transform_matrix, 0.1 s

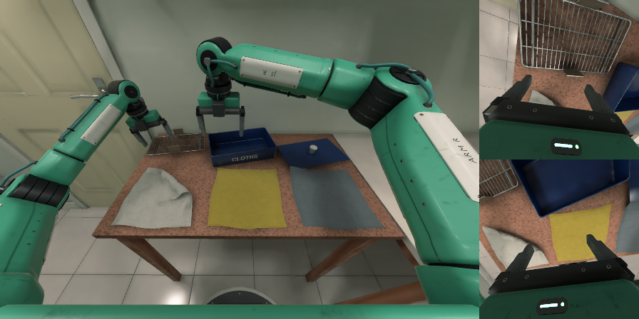R 577 57 206, 0 0 -100, 0 -100 0, 110. L 690 347 90, 2 -20 -98, 14 -97 20, 110. Base. Head 0 43. Camera 139 2 496, 73 0 -68, 0 -100 0
right matrix: 1.000 -0.001 -0.002 0.577 -0.001 -1.000 -0.002 0.057 -0.002 0.002 -1.000 0.206; gripper: 0.110
left matrix: 0.990 0.136 0.025 0.690 0.138 -0.970 -0.198 0.347 -0.003 0.200 -0.980 0.090; gripper: 0.110
base: 0.000 0.000 0.000
head: 0.000 0.749

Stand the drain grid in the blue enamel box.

right matrix: 1.000 -0.001 -0.002 0.577 -0.001 -1.000 -0.002 0.057 -0.002 0.002 -1.000 0.207
left matrix: 0.990 0.143 0.008 0.699 0.143 -0.982 -0.126 0.325 -0.010 0.126 -0.992 0.098
